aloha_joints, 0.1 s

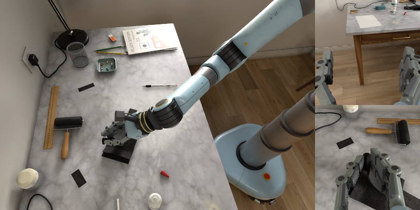R joints 20 24 75 -19 -55 -133, 597 -564 139, 55 -61 -57, -69 -71 9, 13. L joints -11 43 84 -49 56 -105, 430 338 147, 58 -79 -21, -81 -58 -4, 104. Torso joints 507. Camera 721 -303 735, -46 -29 -84, -58 81 4
[-0.191, 0.747, 1.459, -0.863, 0.985, -1.830, 1.00, 0.347, 0.412, 1.304, -0.339, -0.967, -2.316, 0.12, 0.507]

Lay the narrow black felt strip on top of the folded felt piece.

[-0.190, 0.746, 1.458, -0.863, 0.987, -1.831, 1.00, 0.394, 0.369, 1.144, -0.349, -0.791, -2.429, 0.12, 0.507]
